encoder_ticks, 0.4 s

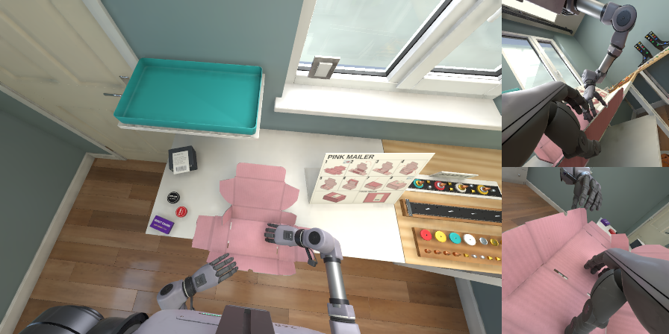R joints -25 11 99 -130 76 80, 213 -125 795, 2 3 -100, -2 100 3, 96, tips 13 -12 123, 26 105 124, 5 105 125, -16 106 122, -40 102 103. L joints -53 2 85 -63 68 29, 75 78 843, 39 -61 -69, -37 58 -73, 59, tips 15 -10 124, 24 -84 125, 5 -84 125, -14 -85 122, -36 -85 109. Torso joints 637. Base. Head 7 69. Camera 216 7 1644, 36 4 -93, 12 -99 0
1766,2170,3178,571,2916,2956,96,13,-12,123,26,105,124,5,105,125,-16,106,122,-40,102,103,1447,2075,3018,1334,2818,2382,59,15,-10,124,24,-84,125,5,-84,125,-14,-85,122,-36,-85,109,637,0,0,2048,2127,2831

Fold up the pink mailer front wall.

1765,2164,3166,551,2911,2955,87,13,-8,123,26,105,124,5,92,128,-16,106,122,-40,103,103,1465,1994,3056,1225,2818,2439,59,15,-10,124,24,-84,125,5,-84,125,-15,-85,122,-36,-85,109,636,0,0,2048,2127,2831
